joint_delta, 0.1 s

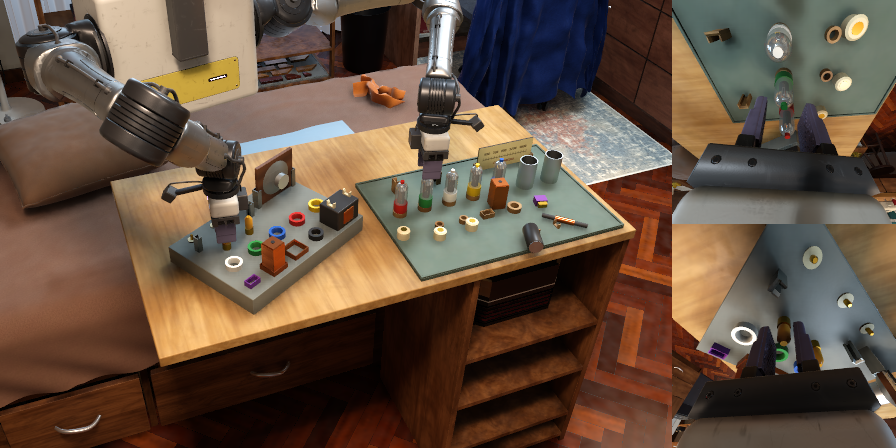R joints 102 -2 -135 134 65 -51 -111, 244 -25 869, 0 0 -100, -94 33 0, 25. L joints 36 90 -62 128 73 -70 104, 316 433 901, 0 0 -100, 89 -46 0, 40. Torso joints 349. Base. Camera 1344 -492 1829, -65 43 -62, 54 84 1

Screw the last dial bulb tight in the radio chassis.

R500500500500501500500495
